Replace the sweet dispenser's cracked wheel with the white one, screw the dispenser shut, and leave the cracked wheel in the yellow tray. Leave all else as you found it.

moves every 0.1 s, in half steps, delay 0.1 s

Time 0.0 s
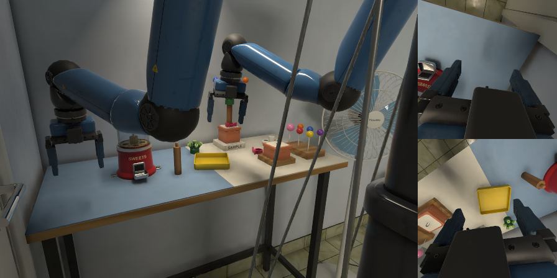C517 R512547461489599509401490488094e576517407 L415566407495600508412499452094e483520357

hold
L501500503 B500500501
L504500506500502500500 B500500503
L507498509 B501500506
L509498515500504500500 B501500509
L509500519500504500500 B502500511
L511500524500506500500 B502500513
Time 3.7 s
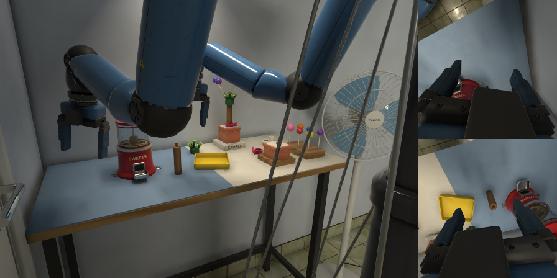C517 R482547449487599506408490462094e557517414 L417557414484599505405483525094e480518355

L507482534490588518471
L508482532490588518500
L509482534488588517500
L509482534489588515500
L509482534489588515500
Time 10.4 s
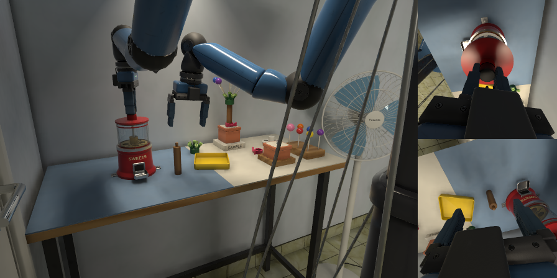C517 R482547449487599506408490462094e557517414 L435540466500600500480500598028e470492395

L500500500500396500500
L500500500500396500500
L500500500500396500500
L500500500500402500510
L500500500500432500508
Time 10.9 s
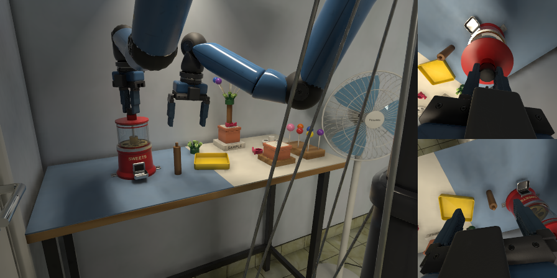C517 R482547449487599506408490462094e557517414 L435540466500600500407500535028e470492395

hold
L500500500500532500500
L500500500500580500500
L500498500500600500500
L501498498500604500500
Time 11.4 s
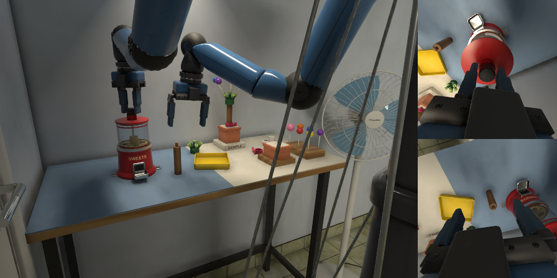C517 R482547449487599506408490462094e557517414 L434540466500600500406500535036e470492395

L501498498500606500500
L500500500500606500500
L500500500500604500500
L500500500500604500500
L500500500500604500500
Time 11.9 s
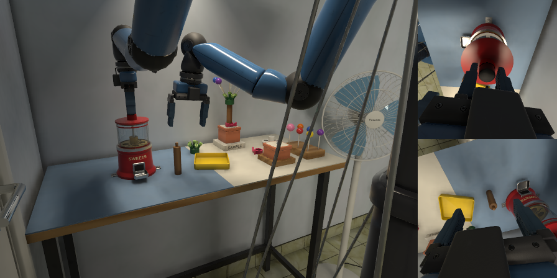C517 R482547449487599506408490462094e557517414 L434540466500600500480500598036e470492395

L500498500500604500500
L501498498500604500500
L501498498500604500500
L500500500500604500500
L500500500500604500500
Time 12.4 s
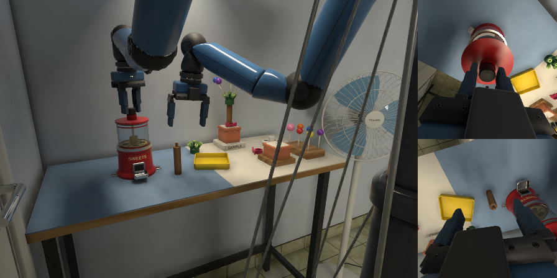C517 R482547449487599506408490462094e557517414 L435540466500600500572500569036e470492395

L500500500499604502500
L500500500499604502500
L500498500500604500500
L500498500500604500500
L500498500500604500500
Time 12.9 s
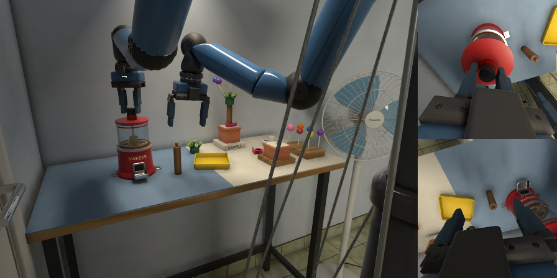C517 R482547449487599506408490462094e557517414 L434540466500600500597500476036e470492395

L501500498500604500500
L501500498500604500500
L500500500500604500500
L500498500500604500500
L500498500500604500500
